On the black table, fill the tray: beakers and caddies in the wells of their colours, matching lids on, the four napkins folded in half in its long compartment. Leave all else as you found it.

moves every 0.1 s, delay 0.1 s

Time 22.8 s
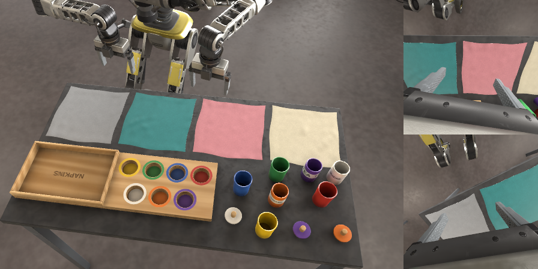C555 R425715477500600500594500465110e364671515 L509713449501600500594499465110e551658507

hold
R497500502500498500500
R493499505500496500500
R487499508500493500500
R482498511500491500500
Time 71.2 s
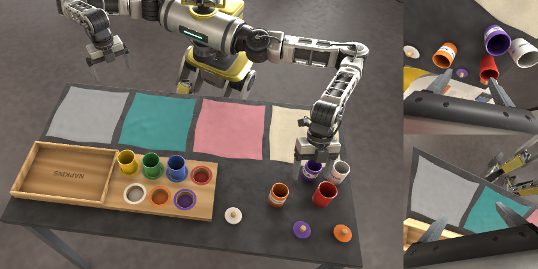C555 R422709465500600500587500548110e382676520 L586718365502593463600500506083e620676446

L532510492499495499500
L522517492500497499500
L511522491
L505525491500499500500
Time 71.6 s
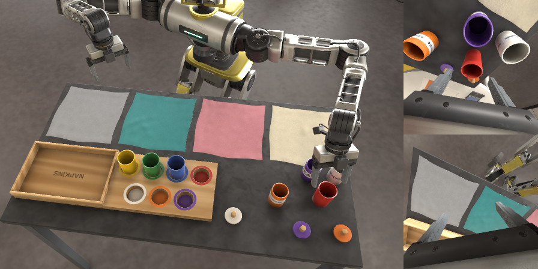C555 R422709465500600500587500548110e382676520 L598724361505593463599500513083e621676449

L502526492
L501524493
L500519494
L500513495
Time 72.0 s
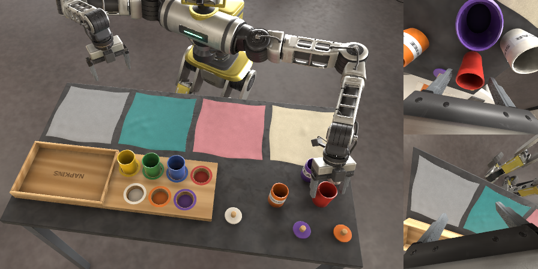C555 R422709465500600500587500548110e382676520 L599735357505593463599500513083e619677445

L501507498
hold
L500500500
hold
L499500500500500500495
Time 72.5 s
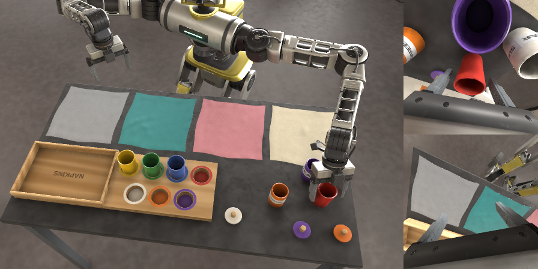C555 R422709465500600500587500548110e382676520 L599737357505593463599500513083e619677445

hold
L500500500500500500495
hold
L500500500500500500495
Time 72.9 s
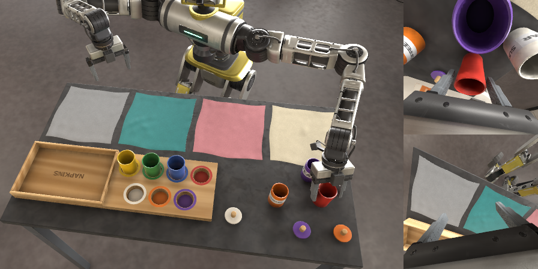C555 R422709465500600500587500548110e382676520 L599737357505593463599500513073e619677445

hold
L500500500500500500495
hold
L500500500500500500495
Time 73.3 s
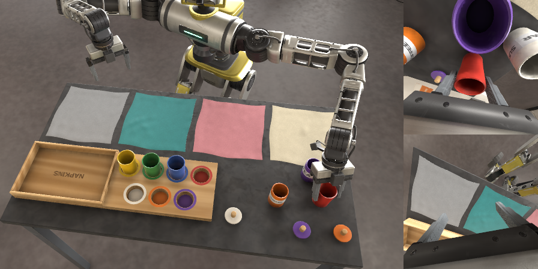C555 R422709465500600500587500548110e382676520 L599737357505593463599500513063e619677445

hold
L500500500500500500495
hold
L500500500500500500495
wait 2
L500492500
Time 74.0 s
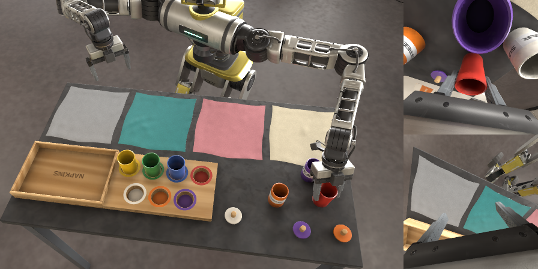C555 R422709465500600500587500548110e382676520 L599737357505593463599500513057e619677445

L500483500
L500473500
L500466500
L498459500
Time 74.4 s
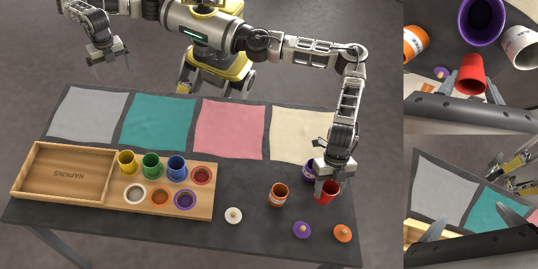C555 R422709465500600500587500548110e382676520 L599728357505593463599500513057e619677445

L493457501500501500500
L478467504500505500500
L463480507500510500500
L455491508500512500500
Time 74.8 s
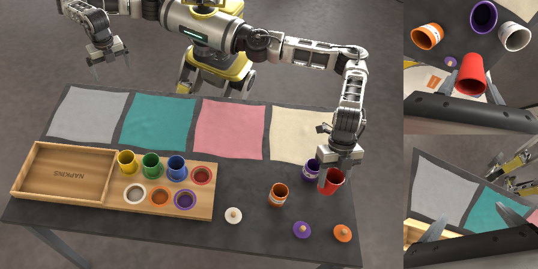C555 R422709465500600500587500548110e382676520 L595714357504593462599500510057e619677444

L452497509501513500500
L451500509501513500500
L451501509500512501500
L451500509500512501500
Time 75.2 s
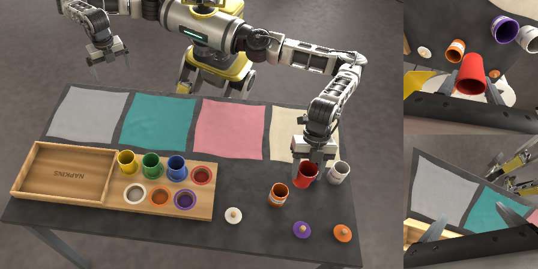C555 R422709465500600500587500548110e382676520 L574711362497593463600499491057e616679438

L451500510500513500500
L451500510500512500500
L452500510500512501500
L452499509500512501500
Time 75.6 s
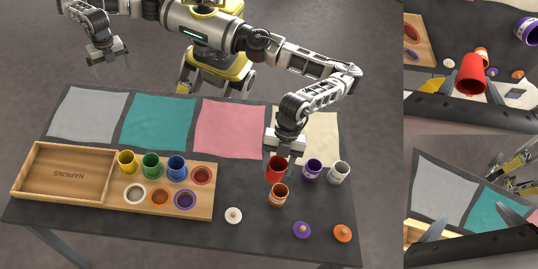C555 R422709465500600500587500548110e382676520 L553711366491593464596499473057e611683429

L451500510500512500500e478509472
L451500510500513500500e475507473
L452499509500513500500
L452500510500512500500
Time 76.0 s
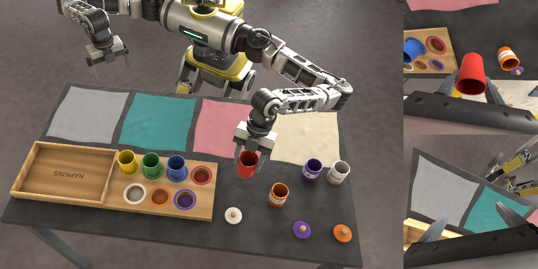C555 R422709465500600500587500548110e382676520 L530711371483593467589500454057e598688415

L452500510500512501504
L453501510500512501500
L457502509500511500500
L465507507500509500500
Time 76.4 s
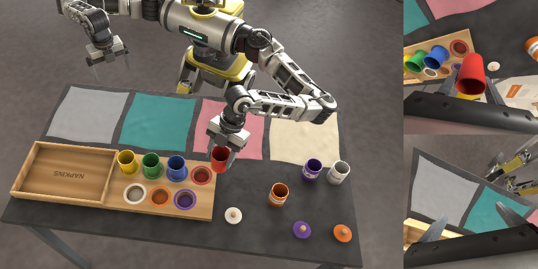C555 R422709465500600500587500548110e382676520 L512711375477593470580500440057e588690408

L475513505500507500500
L486519503500504501500
L494523502
L498525501
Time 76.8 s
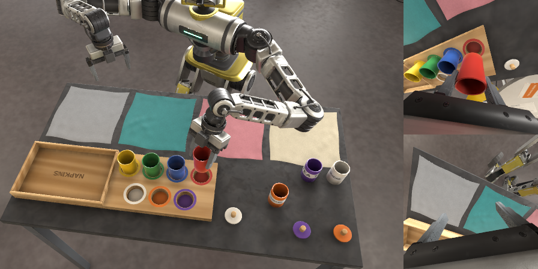C555 R422709465500600500587500548110e382676520 L500718377474593472574500432056e580694404

L499524500
L500520500
L501514500
L501507500
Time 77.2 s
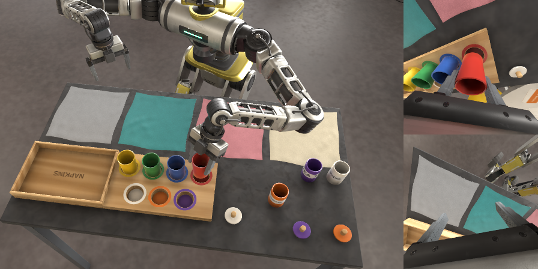C555 R422709465500600500587500548110e382676520 L499727378474593472574500432056e581697405

hold
L500500500
hold
L500500500
L501504500500500499500
L501509499
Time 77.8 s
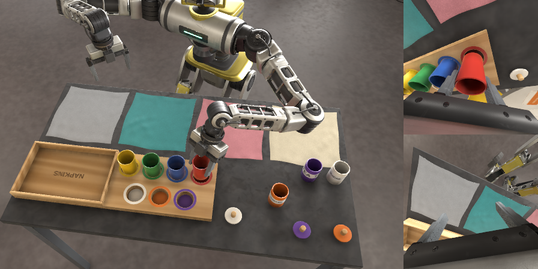C555 R422709465500600500587500548110e382676520 L500729378474593472574500432056e582698406

L501511499
L500510500
L500509500
L500508500
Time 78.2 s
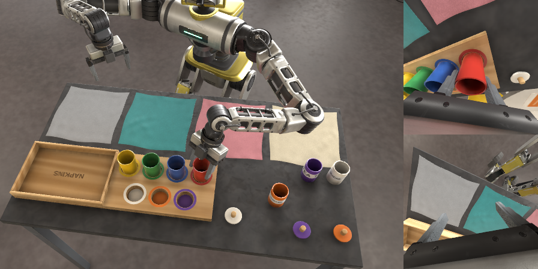C555 R422709465500600500587500548110e382676520 L500733377475593472574500432056e582699406

L500505500
hold
hold
L500501500501500500516
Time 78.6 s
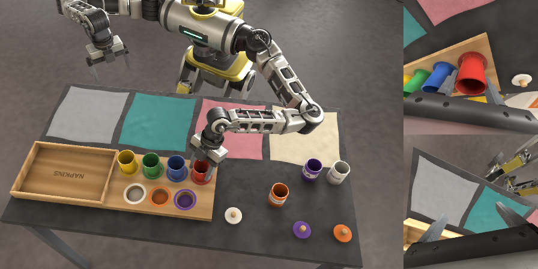C555 R422709465500600500587500548110e382676520 L500735377475593472574500432056e583700407

hold
L500500500500500500500
hold
hold
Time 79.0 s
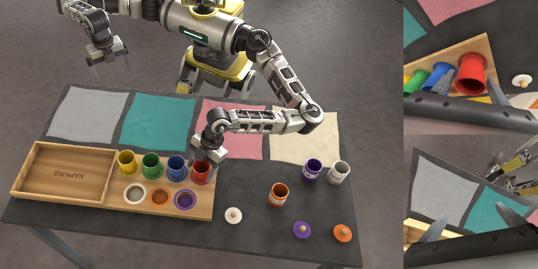C555 R422709465500600500587500548110e382676520 L500735377475593473574500432072e583700406

hold
L501493501e500493499
L503485503
L505476504
L508471505500499500500
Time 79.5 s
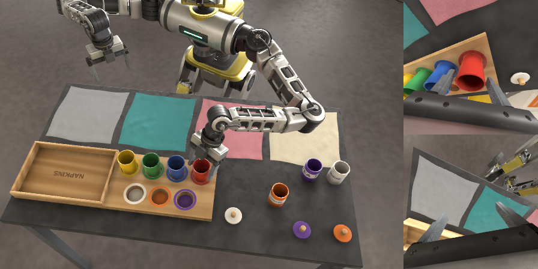C555 R422709465500600500587500548110e382676520 L501731378475593473574500432072e583697406

L518472505500495500500
L529478504500491500500
L539488503500487500500
L544496502500484499500
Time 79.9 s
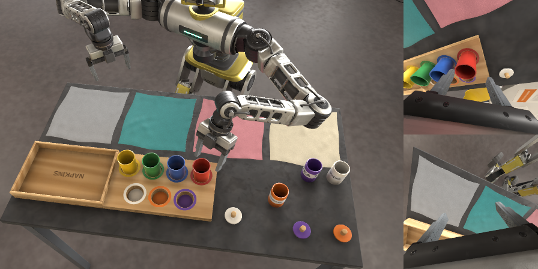C555 R422709465500600500587500548110e382676520 L510720380477593470580500440072e592692410

L547500501501483499500
L548500500501483500500
L548500501500483500500
L547500501500484500500
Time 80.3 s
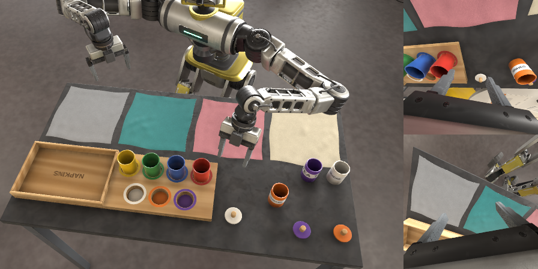C555 R422709465500600500587500548110e382676520 L531720380486593466592500462072e606687423

L548500501500484500500
L548500501500483500503
L548500502500483500500
L548499501500483499500
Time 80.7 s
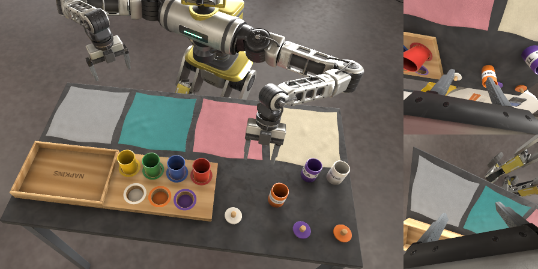C555 R422709465500600500587500548110e382676520 L551720380495593463599500486075e617679439

L548499501500483499500e512490532
L548500502500483500500
L548500502500484500500
L548500502500484500500
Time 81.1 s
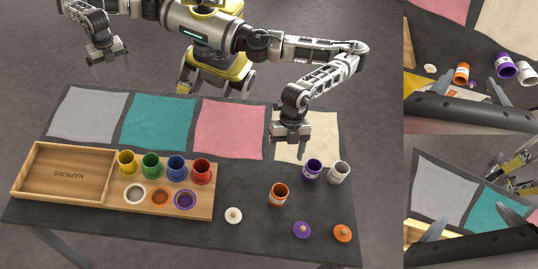C555 R422709465500600500587500548110e382676520 L572719381504593463599500511075e622674453

L548500501500483500500
L548500502500483499500
L548500502500483499500
L547500503500483500500
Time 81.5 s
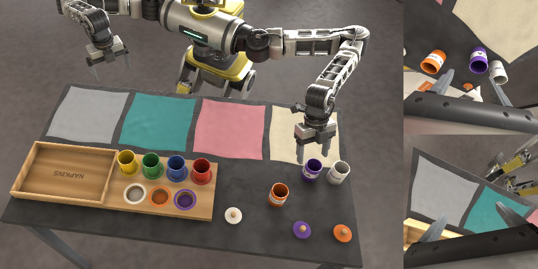C555 R422709465500600500587500548110e382676520 L590719381512593465595500532075e623671461

L542502502500484500500
L535505500500487500500e501502507
L526511498500491499500e501503502
L519517496
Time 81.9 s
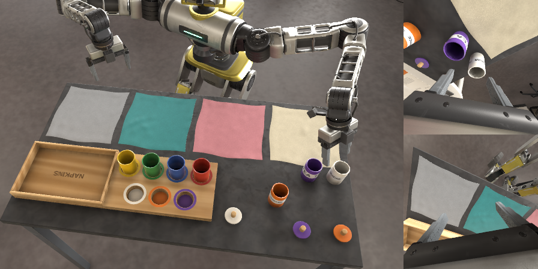C555 R422709465500600500587500548110e382676520 L610721382520593469584500555075e623670467

L512522495500499500500
L507524494
L505525494
L504524494
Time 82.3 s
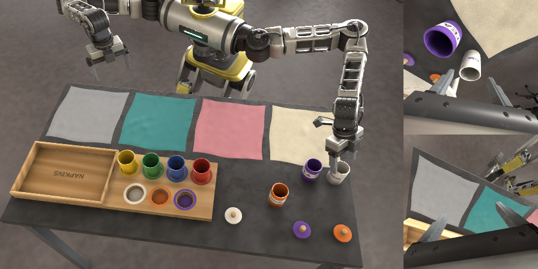C555 R422709465500600500587500548110e382676520 L615729380521593469583500556075e623670465

L503519495
L502513496
L502506498
hold
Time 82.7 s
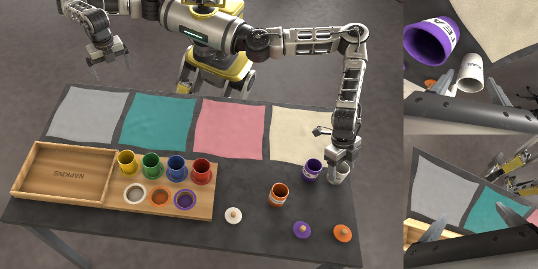C555 R422709465500600500587500548110e382676520 L616738377521593469583500556075e623671462

hold
L499500500500500500495
hold
L500500500500500500495
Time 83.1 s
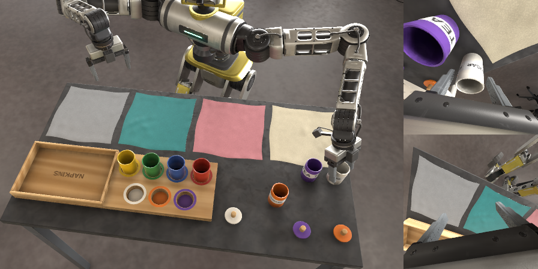C555 R422709465500600500587500548110e382676520 L616738377521593469583500556070e623671462

hold
L500500500500500500495
hold
L500500500500500500495
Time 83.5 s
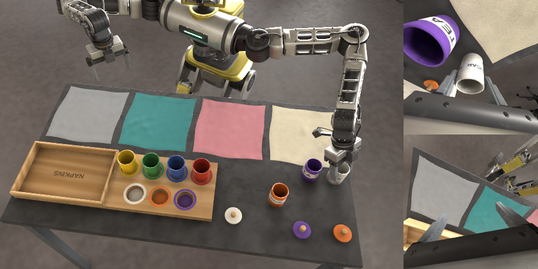C555 R422709465500600500587500548110e382676520 L616738377521593469583500556060e623671462

hold
L500500500500500500495
hold
L500500501500500500495
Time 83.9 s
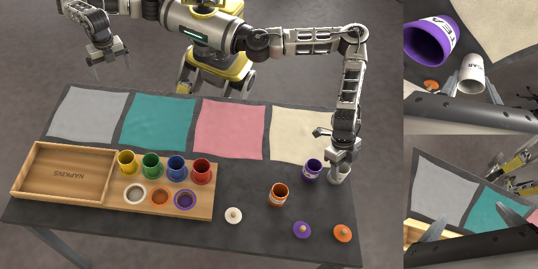C555 R422709465500600500587500548110e382676520 L616738377521593469583500556051e623671462

hold
L500500500
hold
hold
L500492500500500500504
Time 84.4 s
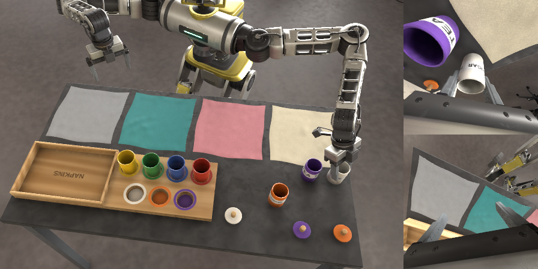C555 R422709465500600500587500548110e382676520 L616738377521593469582500557051e623671462

L500483500
L500473500
L500466500
L499459500e500500502
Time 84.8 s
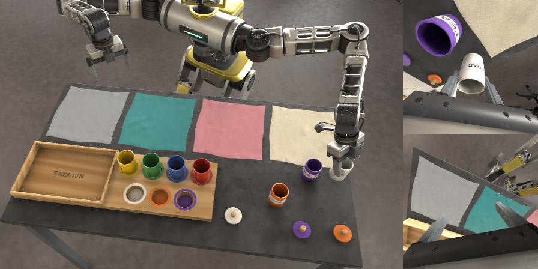C555 R422709465500600500587500548110e382676520 L616729377521593469583500556051e623671463

L495457499e500502498
L481464497500504500500
L467475495500508500500
L457487494500510499500
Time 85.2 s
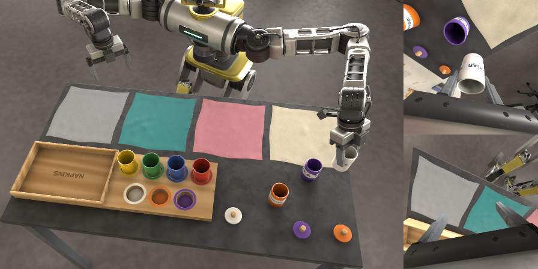C555 R422709465500600500587500548110e382676520 L611713377520593468585500553051e623671463

L453496494500511500500
L451500494500511500500
L451501494500511500500
L451501494500511500500
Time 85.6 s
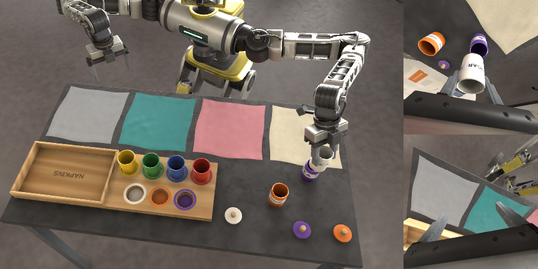C555 R422709465500600500587500548110e382676520 L590711374515593465592499539051e621672454

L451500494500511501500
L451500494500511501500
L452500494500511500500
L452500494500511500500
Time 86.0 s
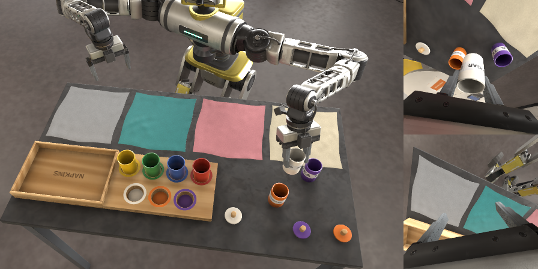C555 R422709465500600500587500548110e382676520 L569711372509593463597500523051e617677440

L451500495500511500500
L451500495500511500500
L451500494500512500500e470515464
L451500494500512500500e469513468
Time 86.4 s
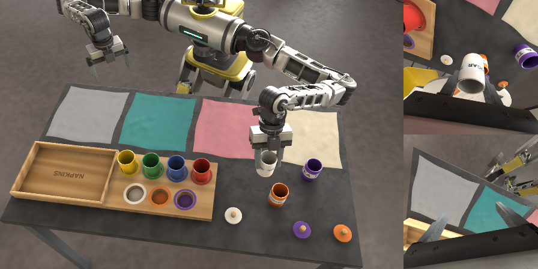C555 R422709465500600500587500548110e382676520 L548711370503593463600499507051e607686424

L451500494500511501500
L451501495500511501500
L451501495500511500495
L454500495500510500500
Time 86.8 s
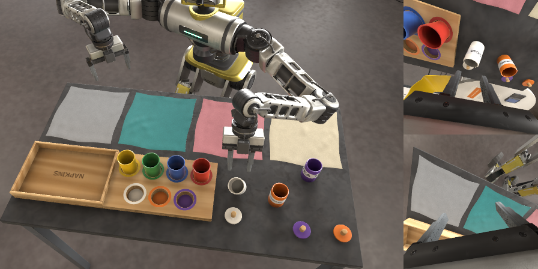C555 R422709465500600500587500548110e382676520 L527711368496593463599500490045e592691411

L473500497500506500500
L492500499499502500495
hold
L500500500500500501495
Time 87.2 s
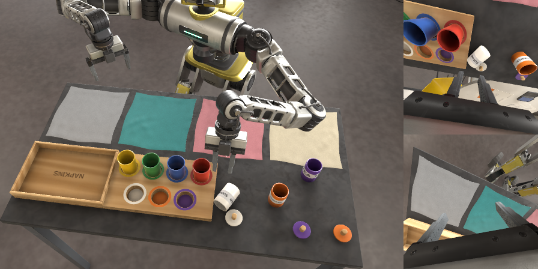C555 R422709465500600500587500548110e382676520 L517711367494593463598499482034e582693405

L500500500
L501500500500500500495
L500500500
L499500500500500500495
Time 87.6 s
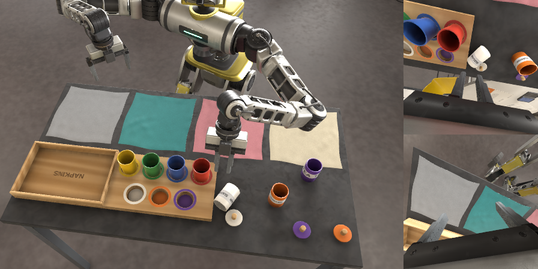C555 R422709465500600500587500548110e382676520 L517711367494593463598500482024e582693405

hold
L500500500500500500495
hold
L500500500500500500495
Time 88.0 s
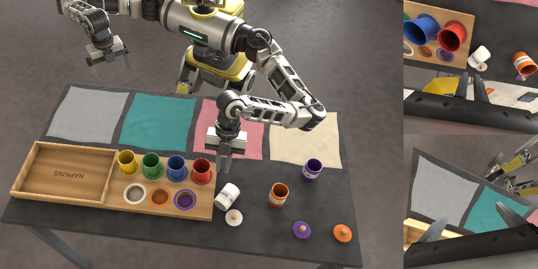C555 R422709465500600500587500548110e382676520 L517711367493593463598500482014e582693405

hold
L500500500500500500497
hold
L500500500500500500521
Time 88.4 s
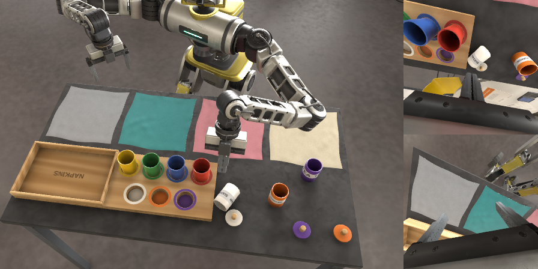C555 R422709465500600500587500548110e382676520 L517711367493593463598500482001e582693405

L501501500502501499500
L502503500505502498523e499495499
L502505500508504497500e498490498
L503506500510505496505e498490498
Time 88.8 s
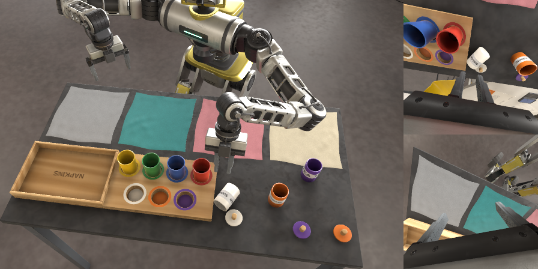C555 R422709465500600500587500548110e382676520 L517712367495595468598499480026e582693405

L504507499512506495500e495492497
L505508499513507494505e493490496
L505508500514507494500e492492496
L505507500514506494506e490491495
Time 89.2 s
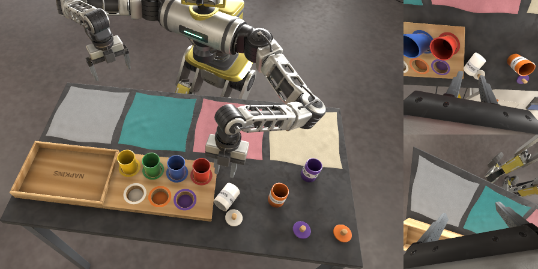C555 R422709465500600500587500548110e382676520 L519716366501599489595495469036e578688403

L505508500514507494500e489491495
L506508499514507494505e488492495
Re500497501 L506507499514507494500e485491495
L505507499514507494505e483491495
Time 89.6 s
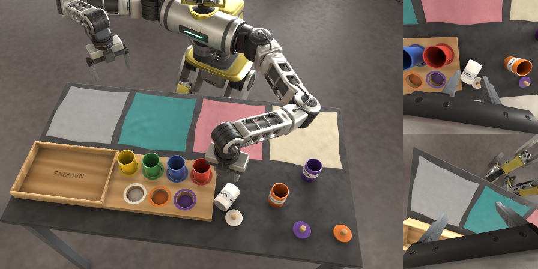C555 R422709465500600500587500548110e382676520 L522719366509599507591494460047e575685402

L505507499514507494500e482488495
L505507500514507494505e482484496
L505506500514507493500e479482497
L505507499513507493505e475482497
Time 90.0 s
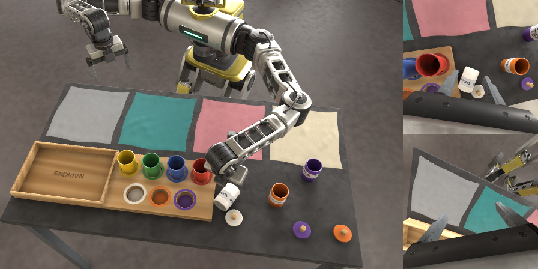C555 R422709465500600500587500548110e382675520 L524722366520594526586496449057e567679400

L504506499513506494500e472482498
L504506499512506495500e470485498
L503507498510505496500e473492500
L503509497507503497500e477499499
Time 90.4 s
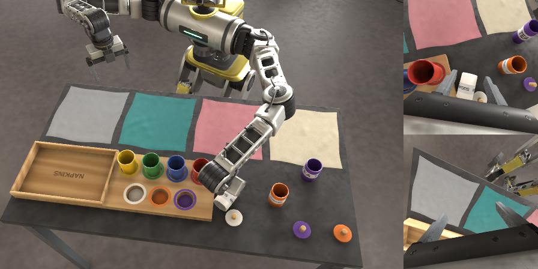C555 R422709465500600500587500548110e382675520 L526725365532585542580500440062e552672399

L501513496503502498500e485505499
L500518495500501499503e490509498
L499518495
L499513497
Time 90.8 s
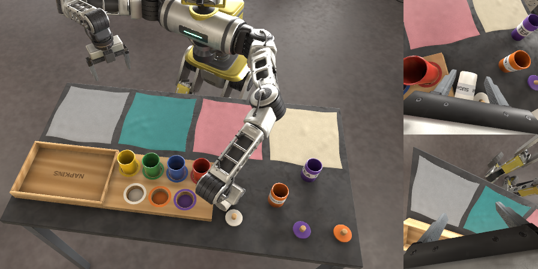C555 R422709465500600500587500548110e382675520 L526731364534583544579500439065e548674398

L499507499
hold
hold
hold
hold
